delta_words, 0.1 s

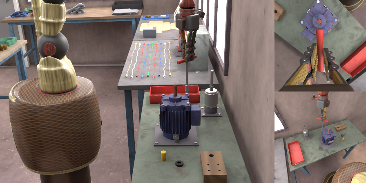R 187 446 1411, 0 100 0, -64 -1 77, 13. Base. Camera 796, -2 39 92, 100 5 0

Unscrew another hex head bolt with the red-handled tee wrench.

R left 1 down 2 tipaway 0 close 13 B500500500
